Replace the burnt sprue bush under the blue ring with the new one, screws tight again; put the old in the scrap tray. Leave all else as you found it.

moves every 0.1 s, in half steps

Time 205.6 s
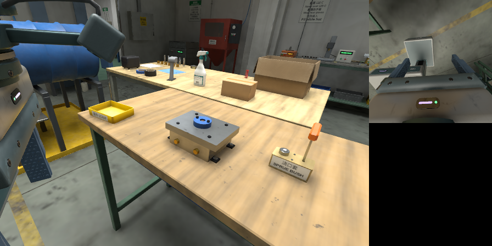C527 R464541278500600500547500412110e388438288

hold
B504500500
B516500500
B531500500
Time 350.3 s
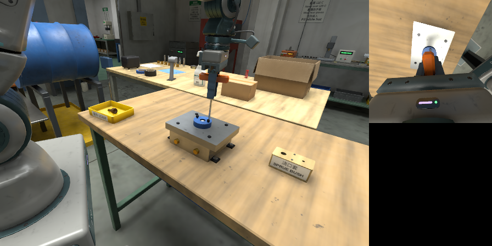C527 R520543379500600500462500408017e453447336

R500500500502376500500
R500498500502376500500
R500500500500376500500
R500500500500376500500
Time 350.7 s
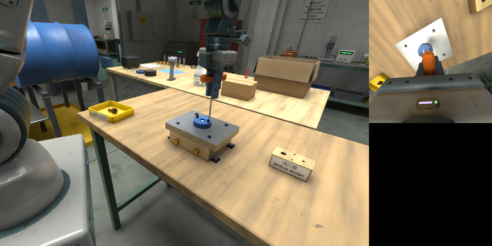C527 R520543379500600500548500412017e455447333

R500500500500376500500
R500500500500376500500
R500500500500376500500
R500500500500376500500
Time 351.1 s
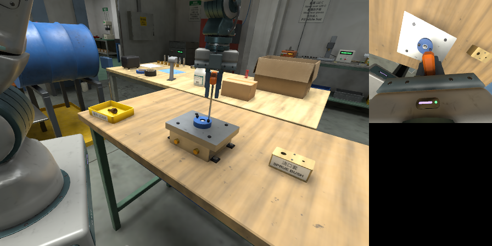C527 R520543379500600500600500492017e457447330

R500500500500376500500
R500500500502376500500
R500500500502376500500
R500500500500374500500
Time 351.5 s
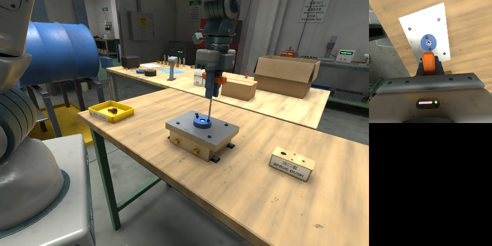C527 R520544379500600500569500572017e459448327

R500500500500374500500
R500500500500384500500
R500500500500426500500
R500500500500470500500
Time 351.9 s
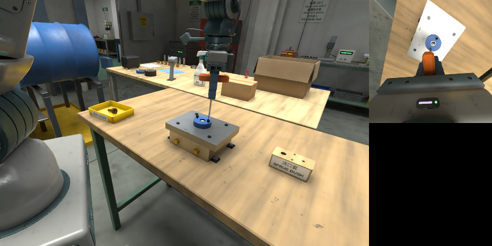C527 R520544380500600500510500600017e462448324

hold
hold
hold
R500502500
R500508500
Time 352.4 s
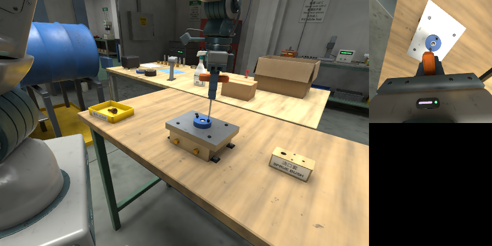C527 R520544380500600500509500600017e462448324

R500512498500508500500
R500510498500550500500
R500504498500594500500
R498504500500618500500
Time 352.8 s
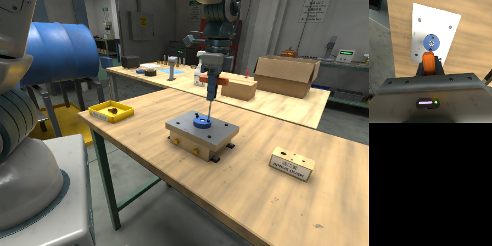C527 R520545379500600500550500587017e461448326

R498504500498624500500
R498504500500626500500
R500504500500626500500
R500504500500626500500
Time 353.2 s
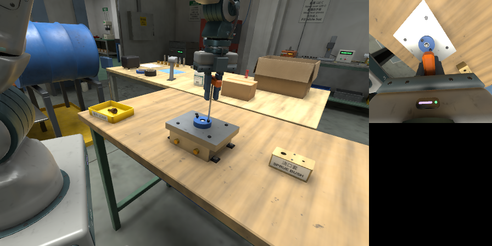C527 R519545379500600500596499527017e458448329

R500504500500626502500
R500504500500626500500
R500504500500626500500
R500504500500626500500
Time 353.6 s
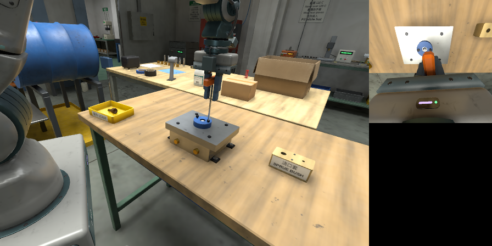C527 R519545379500600500575500433017e456447332

R500504500500626500500
R500504500500626500500
R500504500500626500500
R502504500500626500500
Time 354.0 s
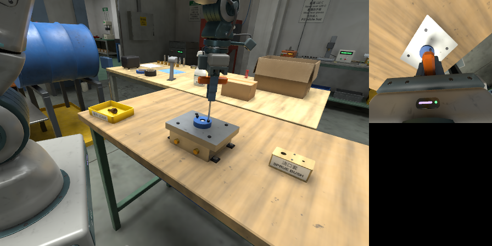C527 R519545379500600501495501400017e454447335

R502504500498626500500
R502504500498626500500
R502504500498626500500
R502504500500626500500
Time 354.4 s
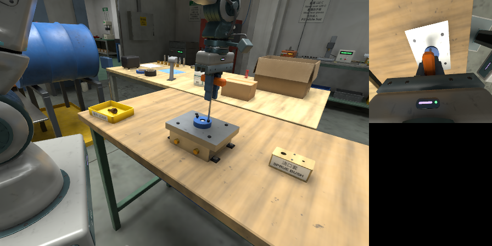C527 R519545380499600500420500441017e452448338

R502504498500626500500
R502504498498626500500
R500504498498626500500
R500504498498626500500
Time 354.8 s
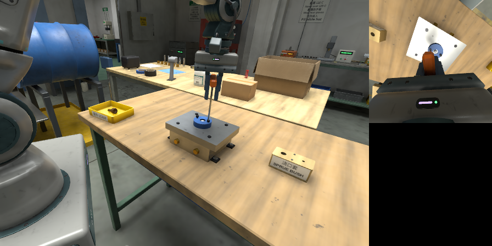C527 R519545380500600501403499525017e450448342

R500504498498616500500
R500504498498576500500
R500504498498532500500
hold
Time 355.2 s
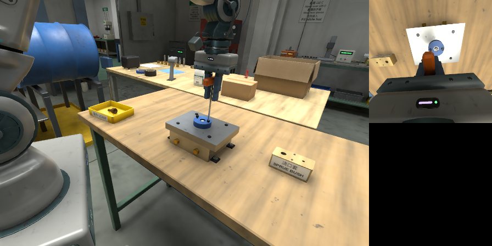C527 R519545380500600501423500564017e448448344

hold
R500496498
R500488498498492500500
R500488498498450500500
R500494500500406500500
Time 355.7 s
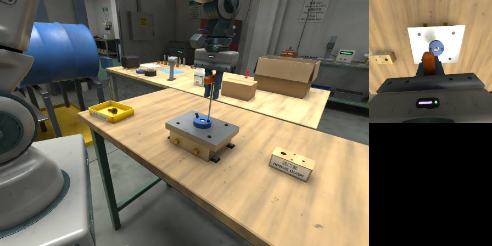C527 R519544379500600500416500554017e448448343

R500500500500382500500
R500500500500378500500
R500498500500376500500
R502498500500376500500
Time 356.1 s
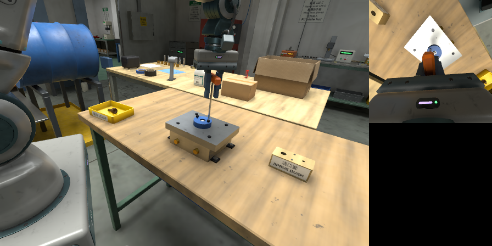C527 R519544379500600500404500471017e450447340

R502500500502376502500
R500500500500376502500
R500500500500376500500
R500500500500376500500
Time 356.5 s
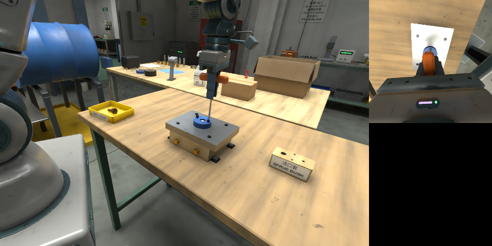C527 R520544380500600500462500408017e453447337

R500500500502376500500
R500500500502376500500
R500500500500376500500
R500500500500376500500
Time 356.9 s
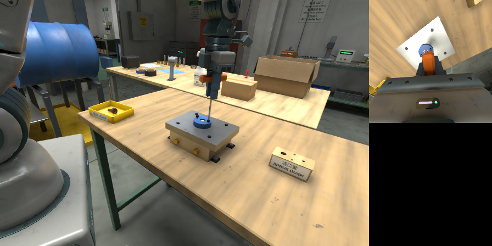C527 R520544379500600500547500412017e455447333

R500500500500376500500
R500498498500376500500
R500498500500376500500
R500500500500376500500
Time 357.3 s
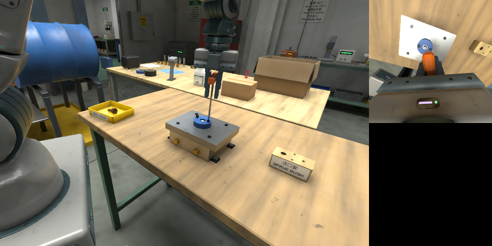C527 R520544379500600500598500481017e457447331

R500500500502376500500
R500500500502376500500
R500500500500376500500
R500500500500374500500
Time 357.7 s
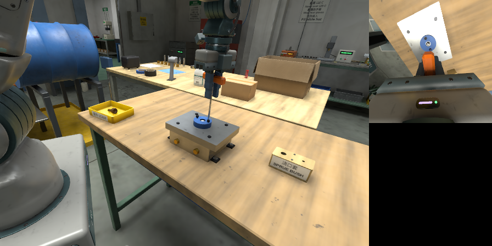C527 R520544380500600500577500564017e459448328

R500500500500374500500
R500500498502384500500
R500500500502426500500
R500500500500470500500
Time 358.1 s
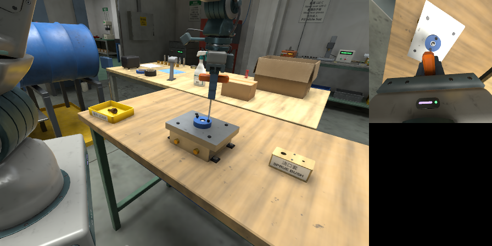C527 R520544379500600501511499599017e461448325

hold
hold
hold
R500502500
R500508500
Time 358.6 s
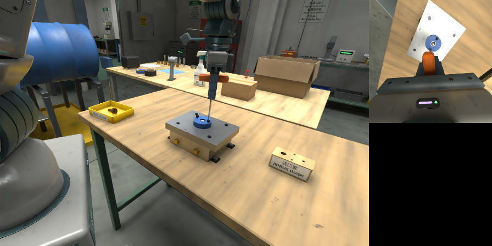C527 R520544380500600500509500600017e462448325

R500514500500508500500
R500510498500550500500
R500504498500594500500
R500504498500618500500
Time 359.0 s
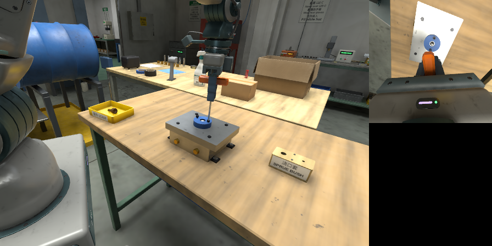C527 R520545379500600501541500591017e461448326

R500504498498624500500
R500504500498626500500
R500504500498626500500
R500504500500626500500
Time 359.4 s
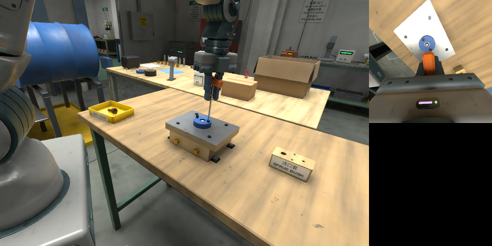C527 R520545379500600500596500527017e458448329

R500504498500626500500
R498504500500626500500
R498504500500626500500
R500504500500626500500
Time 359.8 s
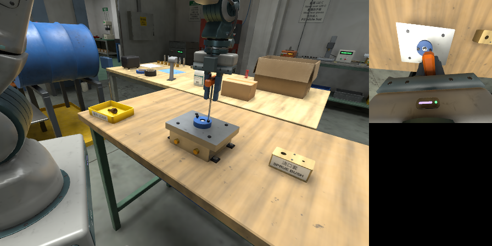C527 R519545379500600500582500442017e456447332

R500504500500626502500
R500504500500626502500
R500504500500626500500
R500504500498626500500
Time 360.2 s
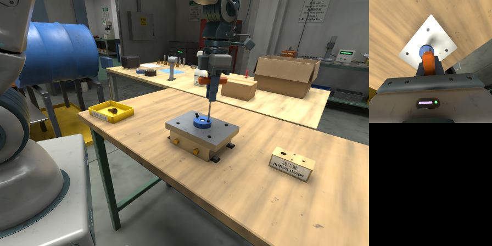C527 R519545379500600501506501400017e454447335

R500504502498626500500
R502504500500626500500
R500504500500626500500
R502504500500624500500
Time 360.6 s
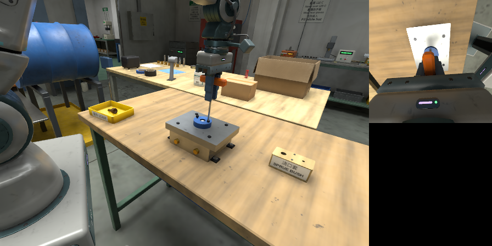C527 R519546379500600500435500424017e452448339

R502504500498624500500
R500504500500626500500
R500504498500626500500
R500504498498626500500
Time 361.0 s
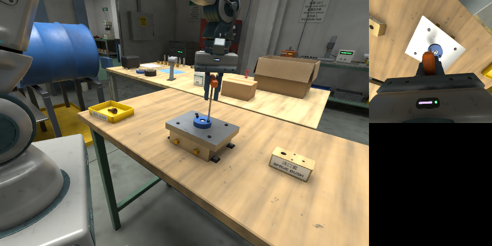C527 R519546379500600501401500514017e449448342

R500504500498618500500e487506530
R500504500498576500500
R500504500500530500500
R500504498500506500500
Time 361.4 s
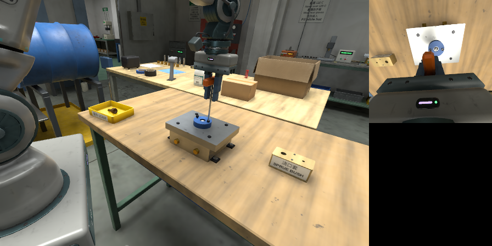C527 R519546380500600500423500564017e447449346

hold
hold
R500496500
R500488500498492502500
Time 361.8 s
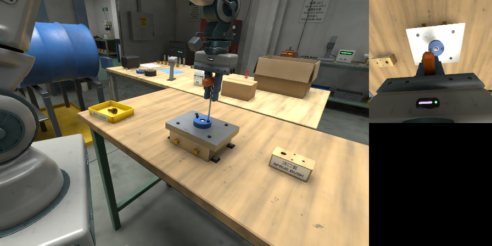C527 R519545380500600500423500564017e447448345

R500488500498450500500
R500494500500406500500
R500500498502382500500
R502500498502376500500
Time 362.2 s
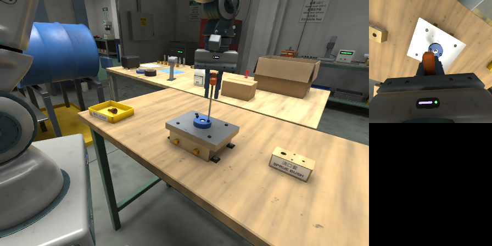C527 R519544379500600500400500504017e449448343

R500500500500376500500
R500498502500376500500
R500498500500376500500
R500500498500376500500
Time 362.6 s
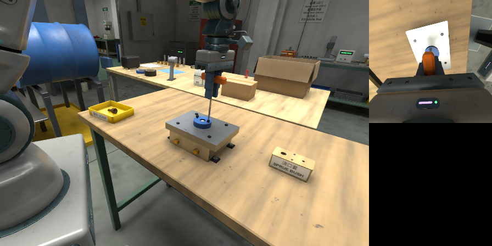C527 R519544380500600500426500433017e451447339

R500500500500376500500
R500500502500376500500
R502500500500376500500
R502500498500376500500
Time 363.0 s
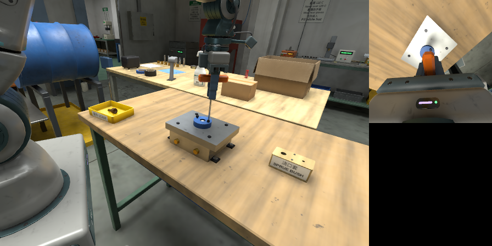C527 R520544379500600500516500401017e453447336

R500500500500376500500
R500500500500376502500
R500500500500376500500
R500500500500376500500
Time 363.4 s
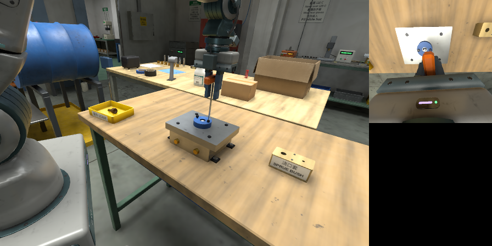C527 R520544380500600500587500450017e455447333

R500498500500376500500
R500500500500376500500
R500500500502376500500
R500500500502376500500
